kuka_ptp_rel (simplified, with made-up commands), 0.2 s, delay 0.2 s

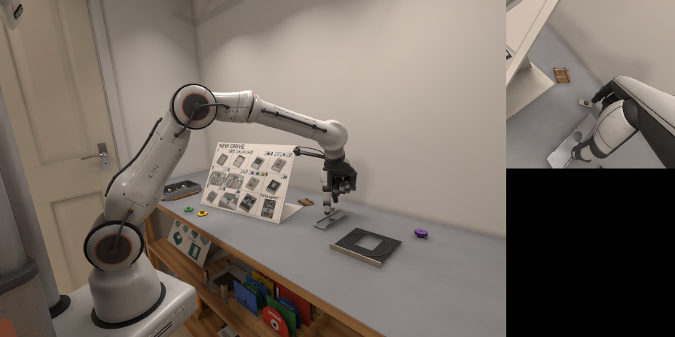R joints 36 30 80 14 55 -71, 667 -328 56, -7 0 -100, 99 8 -7, 79, tips 22 -1 177, 21 138 178, 9 62 105, -14 57 94, -30 56 85. Torso joints 355. Base. Camera -217 -586 419, 81 54 -23, 54 -84 -7

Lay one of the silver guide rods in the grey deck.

PTP_REL {A1 -0.21, A2 0.64, A3 -1.03, A4 0.96, A5 1.81, A6 -3.16}
GRIP(53.6)
SET_thumb({thumb_x -0.1, thumb_y 7.4, thumb_z -0.1})
SET_index({index_x 0.0, index_y -7.0, index_z 0.1})
